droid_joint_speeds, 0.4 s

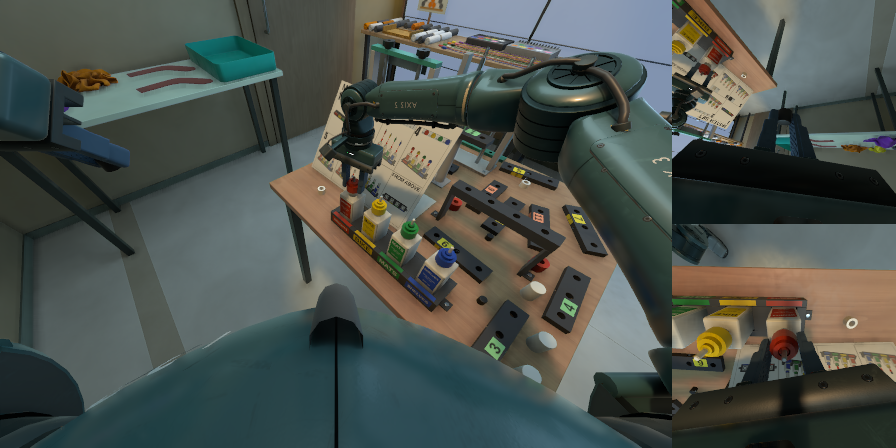R joints 98 7 -115 58 -69 73 -97, 571 -45 151, 1 1 -100, 59 81 1, 36. L joints 134 76 -87 143 -81 95 -113, 331 259 398, 60 1 -80, -1 100 1, 17. Torso joints 384. Base. Head 0 50. Camera 106 0 547, 64 0 -77, 0 -100 0

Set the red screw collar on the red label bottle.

[-0.05, 0.02, 0.10, 0.00, -0.09, 0.05, -1.65, 1.00, 0.00, 0.00, 0.00, 0.00, 0.00, 0.00, 0.00, 1.00, 0.000, 0.000, 0.000, 0.000, 0.00, 0.00]
